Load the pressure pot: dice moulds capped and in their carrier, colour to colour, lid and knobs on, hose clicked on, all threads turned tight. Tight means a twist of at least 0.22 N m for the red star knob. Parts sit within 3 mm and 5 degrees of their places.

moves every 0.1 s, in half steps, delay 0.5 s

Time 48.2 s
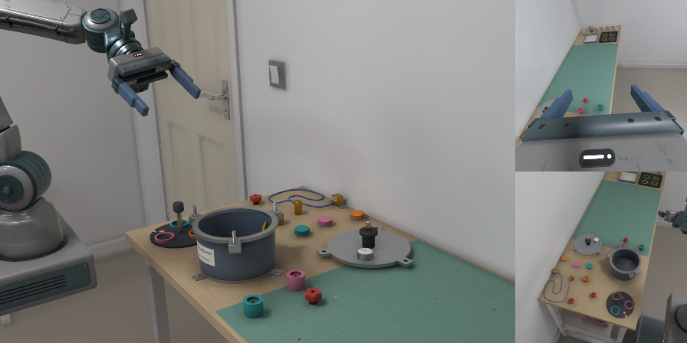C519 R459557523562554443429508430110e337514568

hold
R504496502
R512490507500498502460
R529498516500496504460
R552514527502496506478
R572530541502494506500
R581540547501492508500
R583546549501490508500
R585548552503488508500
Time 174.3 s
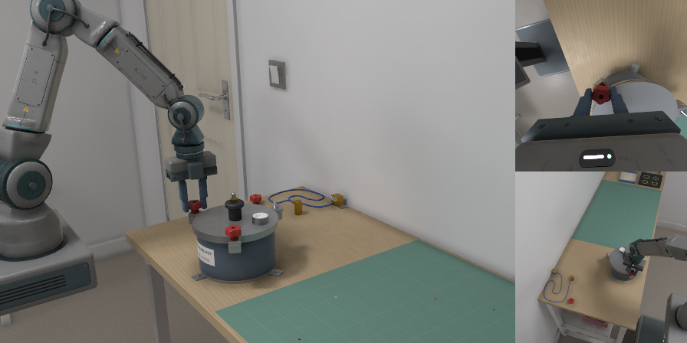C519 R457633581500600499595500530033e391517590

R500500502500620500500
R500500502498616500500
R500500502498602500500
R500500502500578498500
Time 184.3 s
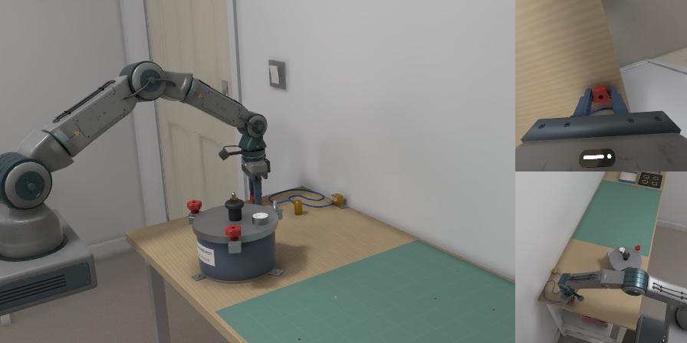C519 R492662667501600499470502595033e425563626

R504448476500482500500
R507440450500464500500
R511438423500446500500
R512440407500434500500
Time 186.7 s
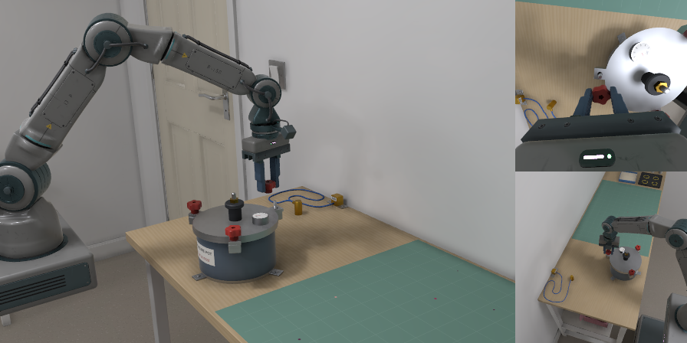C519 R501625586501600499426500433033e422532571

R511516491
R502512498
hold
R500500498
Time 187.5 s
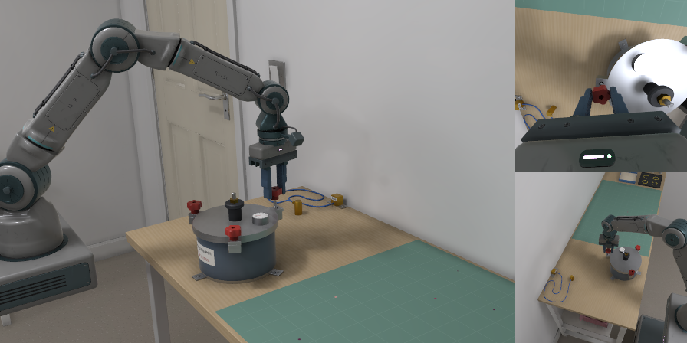C519 R505628583500600499425499433033e426535569

R502506500
R502508500
R500510500
R500512500
R500516500
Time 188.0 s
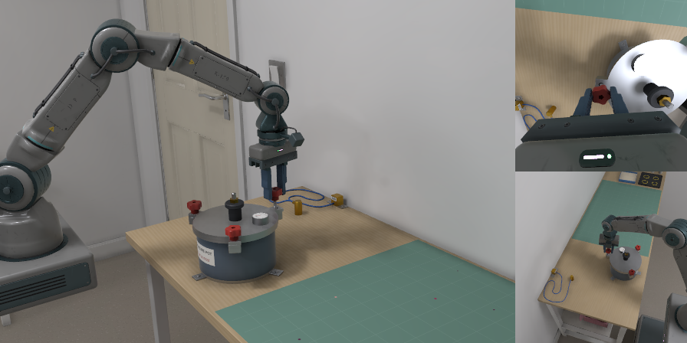C519 R505628583500600499425499433033e426535569

R500522500500500500500
R500526500
R500498500
hold
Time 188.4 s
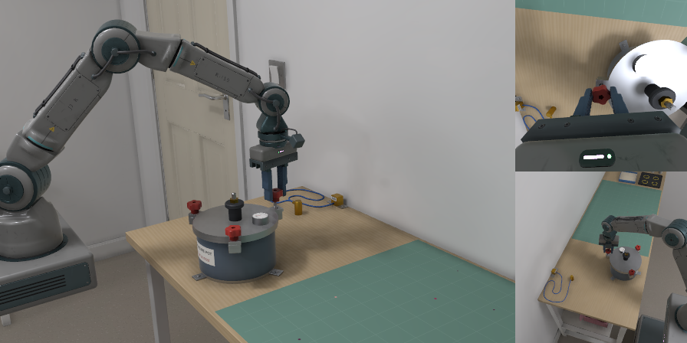C519 R505629583500600499425499433033e426535569

hold
R500500500
hold
hold
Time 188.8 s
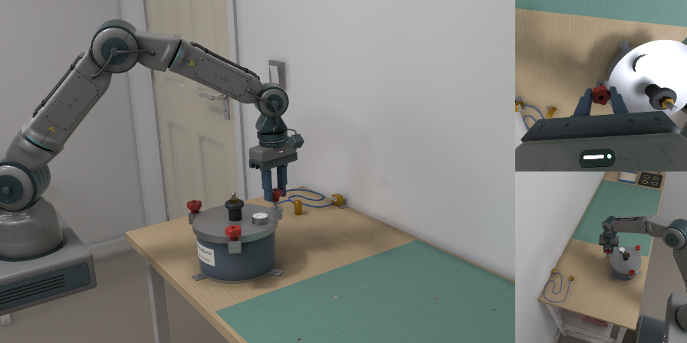C519 R505629583501600499425500434033e426535569

R498500500
R500502502
R500504502
R500506502
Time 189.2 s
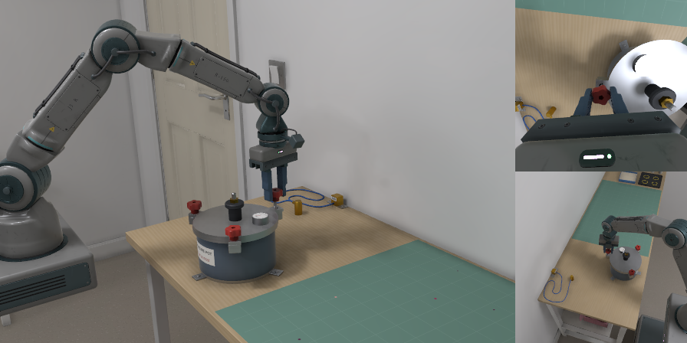C519 R505629583500600499425499433032e426535569

R498508502
hold
R496506502
R494506502
R494506500
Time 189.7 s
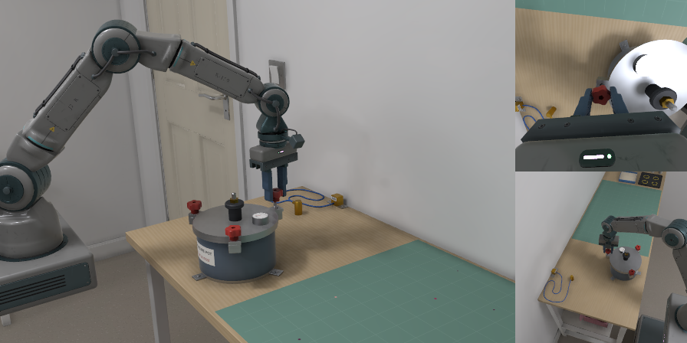C519 R505629583500600498425499433032e426535569

hold
R496506498
R496504496
R498506496
R500506496
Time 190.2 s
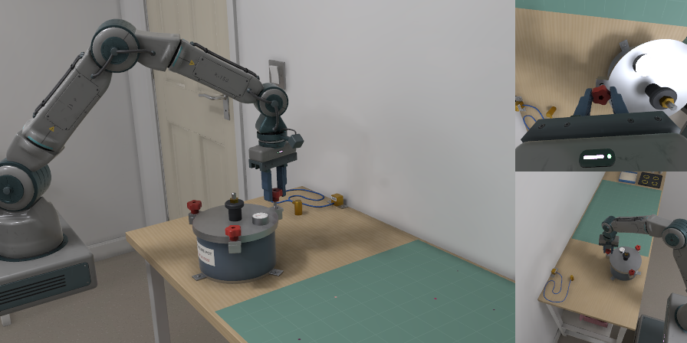C519 R505629583501600499425500433032e426535570

hold
R502504496
hold
R504506498
hold
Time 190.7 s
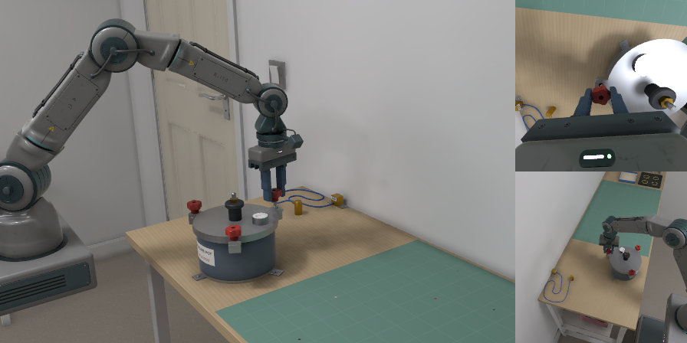C519 R505629583501600499425500433032e426535569

R504502502
R504502504
R502504504
hold
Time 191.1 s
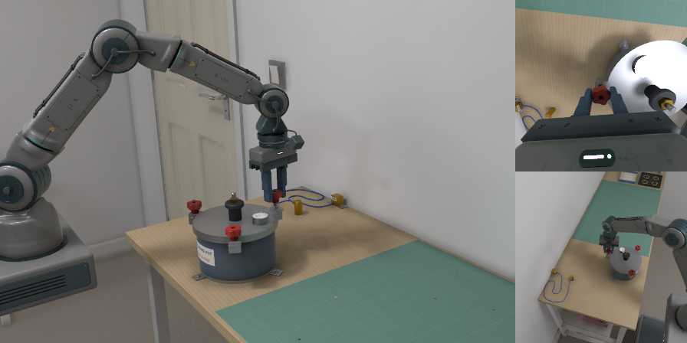C519 R505630582500600499425499433032e426535569

R502504504
hold
hold
R504506504
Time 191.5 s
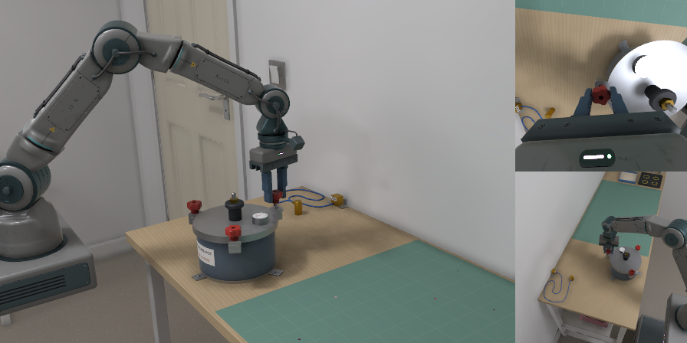C519 R505630582500600498425498434032e427535569

R504510504
R502512504
R502510504
R502508504
hold
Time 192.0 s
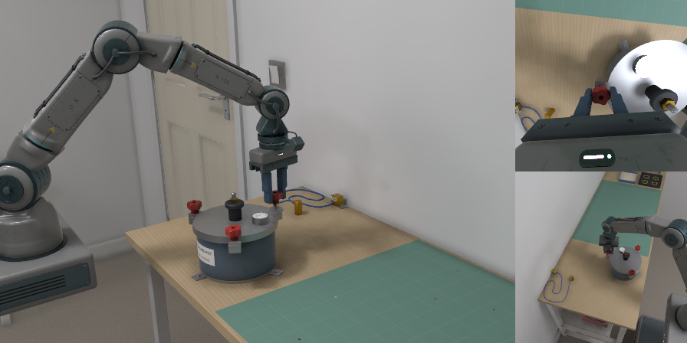C519 R505630582500600498425499434032e427535569

hold
R504500504
R504500504502504498500
R504500504502532498500
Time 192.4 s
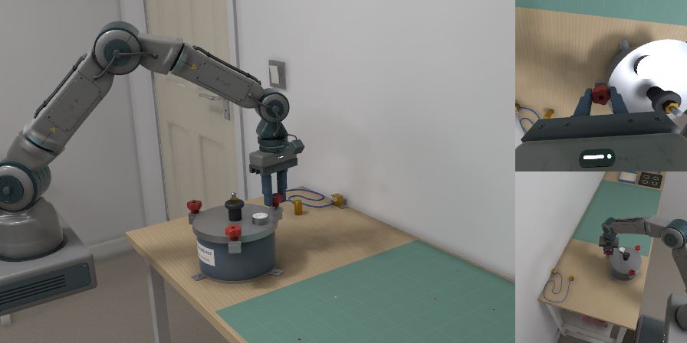C519 R505632582500600498425499434032e427536569

R504502506502566498500
R504502506502594498500
R502502506502612498500
R502502506502620498500
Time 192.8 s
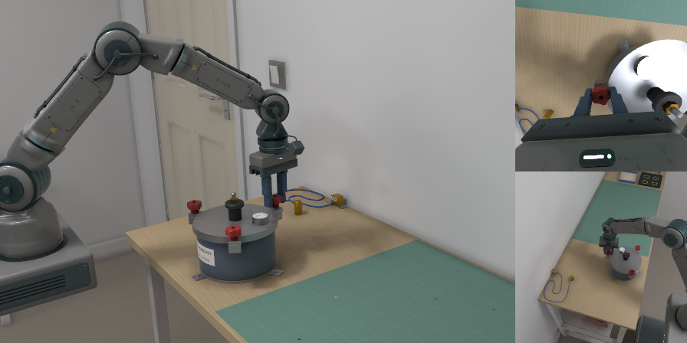C519 R505633582500600498425499434032e427536569

R502502506502622498500
R502502506500622498500
R502502506500622498500
R502502506500622498500
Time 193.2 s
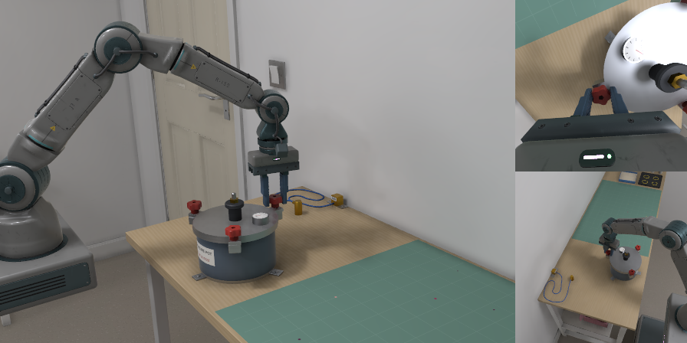C519 R505633582500600499402499480032e427536572

R502502506500620498500
R502502506500620500500
R502502506500622500500
R504502506500622500500
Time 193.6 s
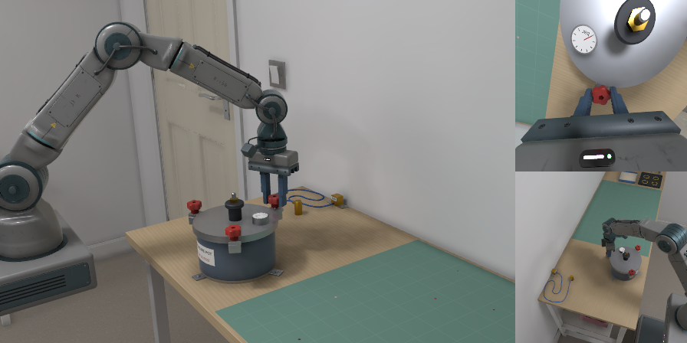C519 R505633582500600499423501563032e426536579

R504502506500622500500
R504502506500622500500e499514544
R504502506500622500500
R504502506500622500500
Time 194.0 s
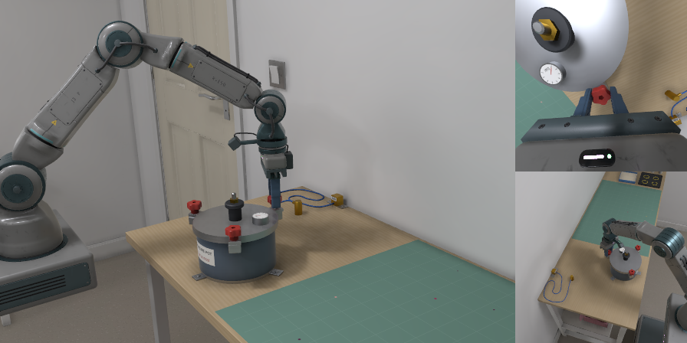C519 R505633582500600499500501600032e425536586

R504502506500622500500
R504502506500622500500
R504502506500620500500
R504502506502620500500
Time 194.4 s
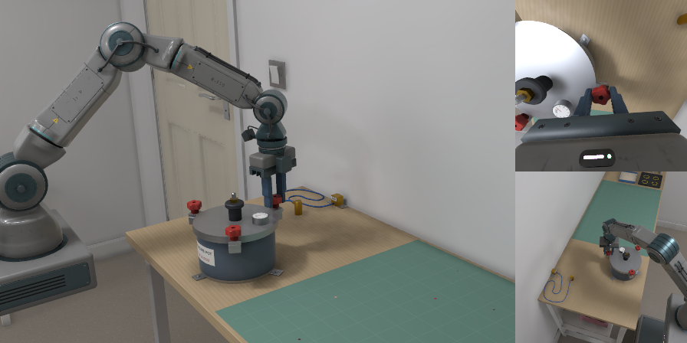C519 R505633582500600499578501563032e425538593

R504502506502622500500
R504502506502622500500e501528540
R504502506502620500500
R504502506502606500500
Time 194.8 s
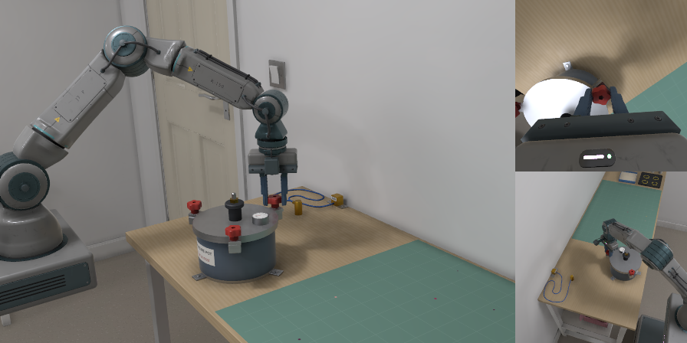C519 R505633582500600499598500479032e425542601

R504502506502580500500
R504502506500516500500
R504502506502452500513
R504502506502410500500
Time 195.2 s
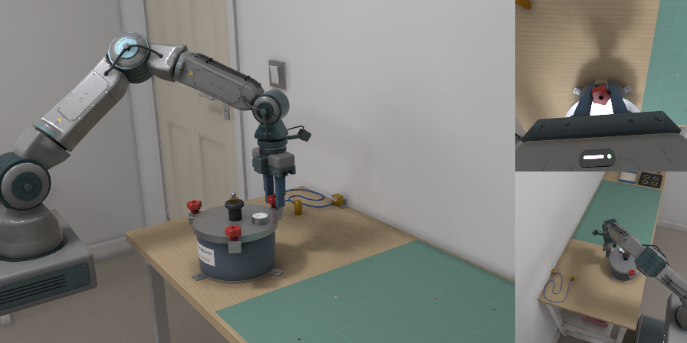C519 R505633582500600499546499411032e425546608

R502502504500388498500
R498498500500382498500
R498498500500380500500
R500500500500380500500
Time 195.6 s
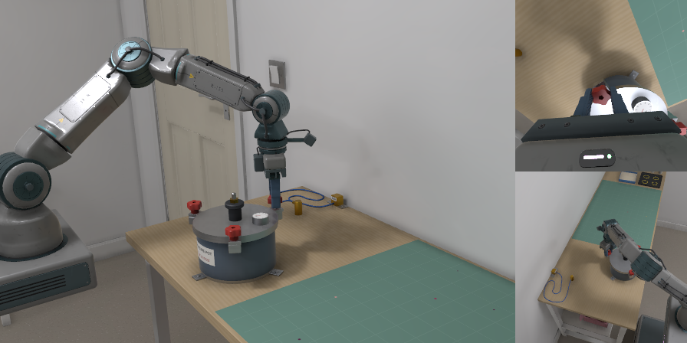C519 R505633582500600499513499401032e426550612

R500500500500380500500
R500498500500380498500
R500500500500380498500
R498500500500380500500e500488472
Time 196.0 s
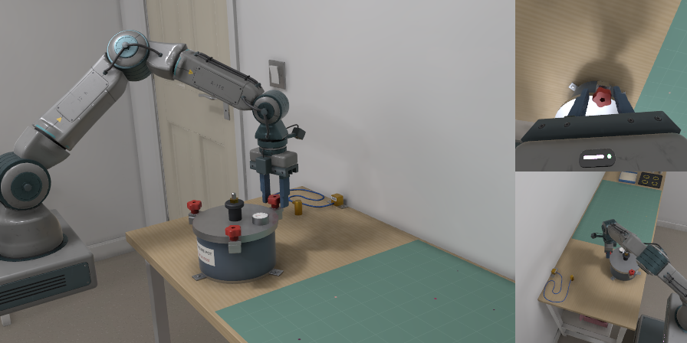C519 R505633583500600499581499441045e425545606

R500500500498380500500
R500500500498380500500
R500500498500380500500
R500498498500380500500
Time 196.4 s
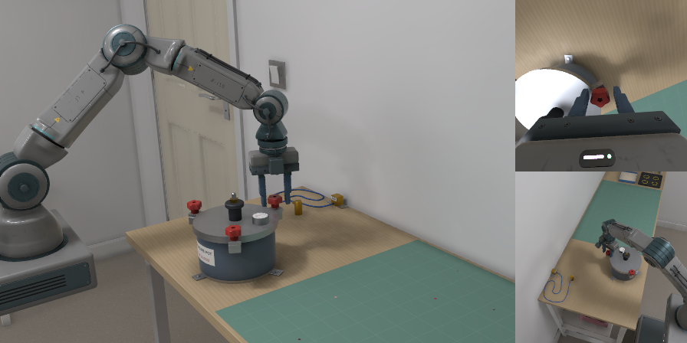C519 R505633583501600499597499526045e425540598

R500498500500380500500
R498500500500380500500
R500500500500382500500
R500500500500382500500
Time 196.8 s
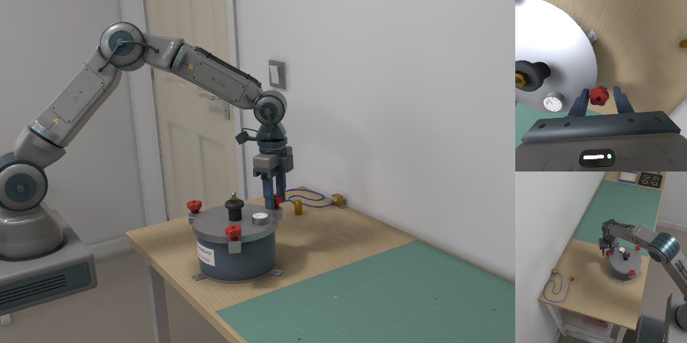C519 R505633583501600499541501591045e425538592

R500500500500380498500
R500500498500380498500
R500500498500380500500
R500500500500380500500
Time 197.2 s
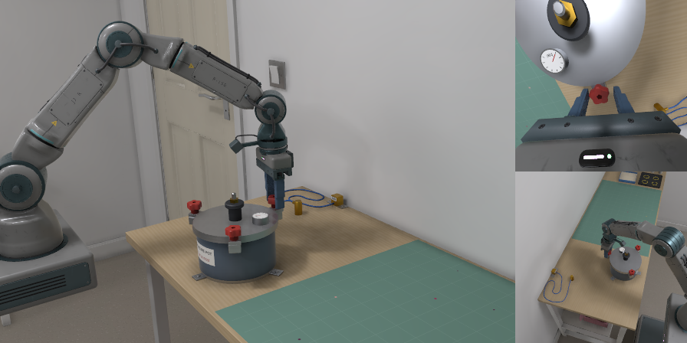C519 R505633583501600499455501589045e426536584

R500500500500380500500
R500500500500380498500
R500502500500382498500
R500500500500396500500e503504480
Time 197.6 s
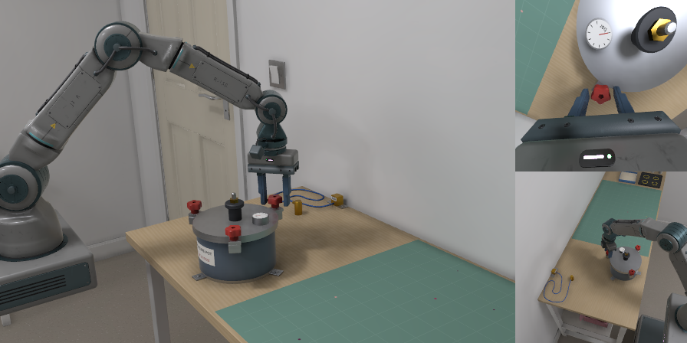C519 R505633583501600499402501522045e426535577

R500500500498416500500
R500500502500452500500
R500500500500484500500
hold
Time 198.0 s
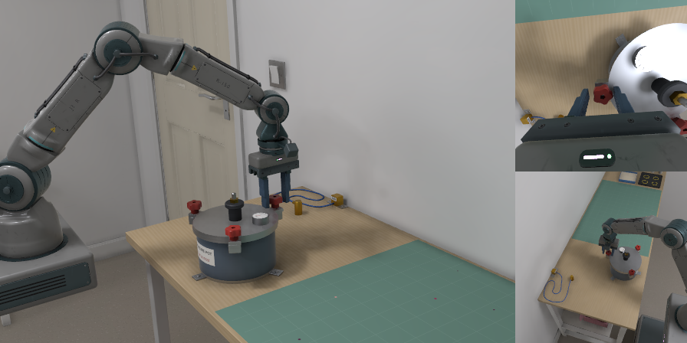C519 R505633583501600500421500438045e427536569

hold
R500500502500534500483
R500500500500568500500
R502500506502594500500
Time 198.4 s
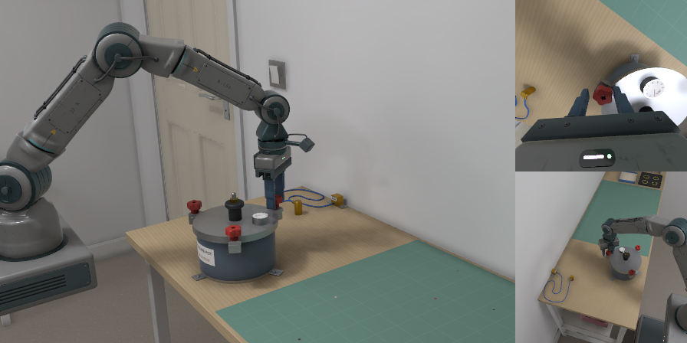C519 R505633583500600499461499408045e428537566

R502500506502610500500
R502500506500618500494
R501500508500620500500
R501500508500620500500
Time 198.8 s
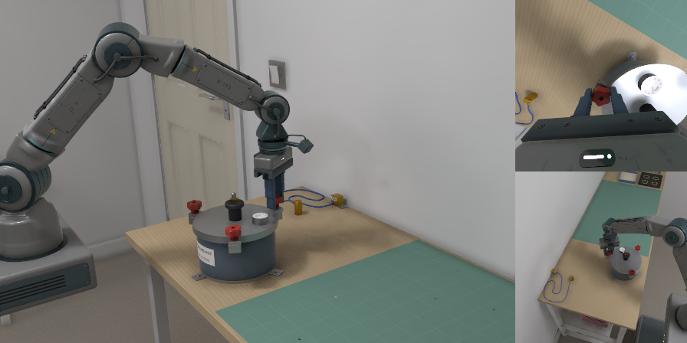C519 R505633582500600499446499416032e428537566

R501500508500620500500
R501500508500620500500
R501500508502620500500
R503500508502620500500
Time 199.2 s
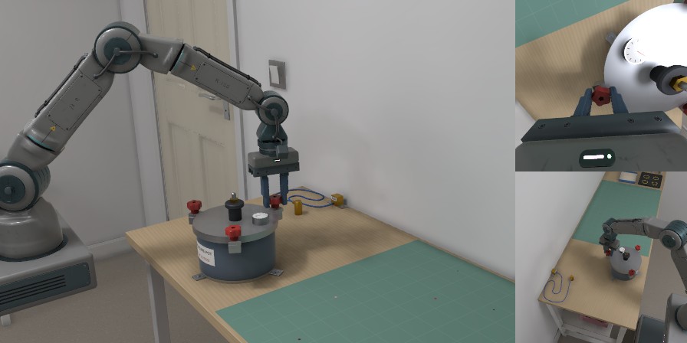C519 R505633582500600499402500479032e427536572

R503500508500620500500
R503500508502618500500
R503500508502618500500
R503500508502620500500
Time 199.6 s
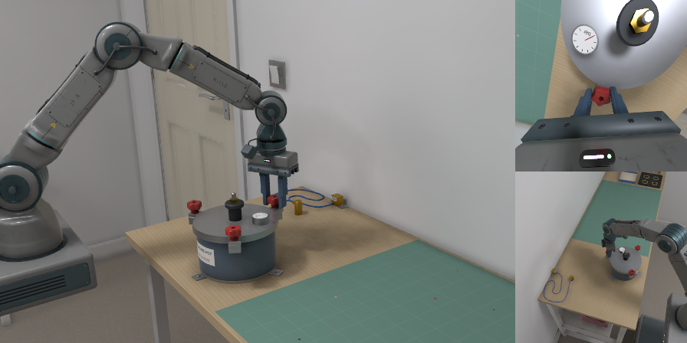C519 R505633582501600499421501562032e426536579

R504500506502620500500
R504500506502620500500e499514542
R504500506502620500500
R504500506502620500500
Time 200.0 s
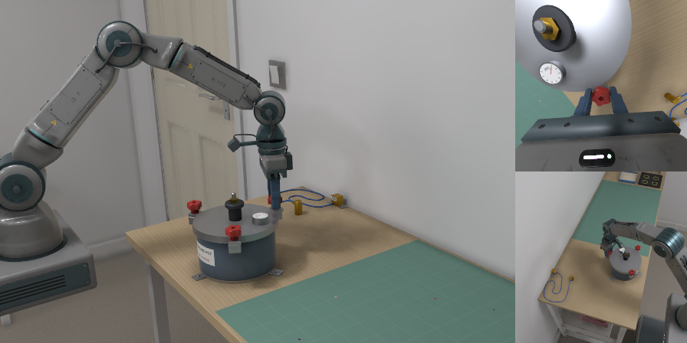C519 R504633582501600499496501600032e425536586

R504500506502620500500
R504500506502620500500
R504500506500618500500
R504500504500618500500
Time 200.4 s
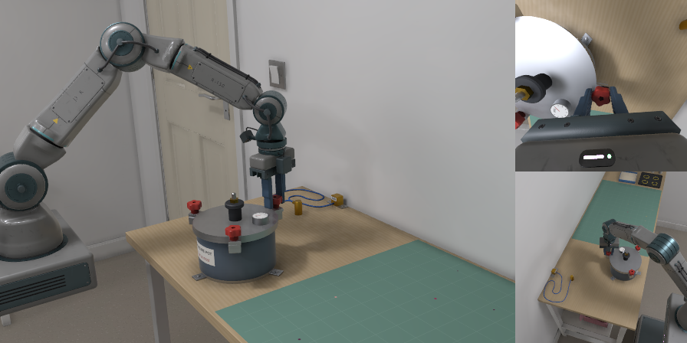C519 R505633582500600499574501567032e425538593

R502500504500620500500
R502500504500620500500
R502500504500618500500
R502500504500604500500e502526534
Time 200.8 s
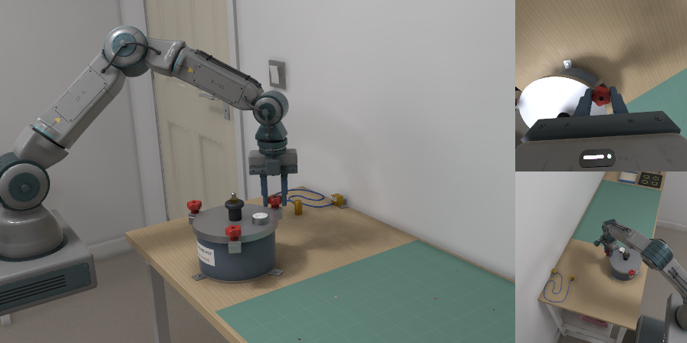C519 R505633583500600499599500486032e425542601

R502500506500580500500
R502500506500518500500
R502500506500454500513
R502500506500408500500
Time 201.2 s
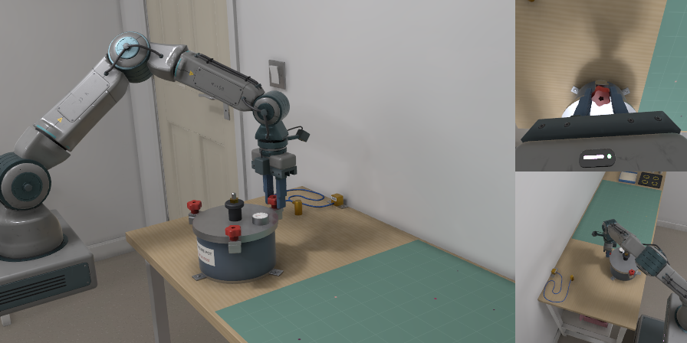C519 R505633582500600499553499415032e426546607

R500500506500388500500
R500498500500382498500
R498498498500380500500
R500498500500380500500
